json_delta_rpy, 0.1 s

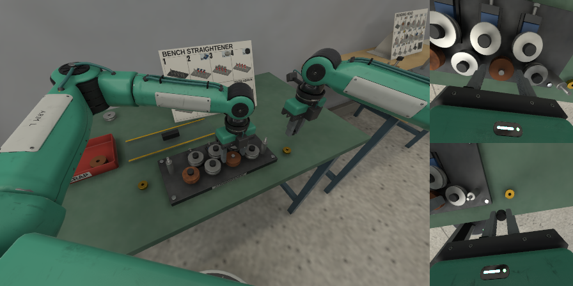R 601 -154 132, 0 0 -100, 59 -81 0, 20. L 516 27 68, -1 0 -100, 60 -80 0, 62. Camera 135 15 519, 68 13 -72, 19 -98 0

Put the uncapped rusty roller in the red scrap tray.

{"right": {"grip": 0.07}, "left": {"position": {"x": -0.1, "y": 0.2, "z": -5.4}}}
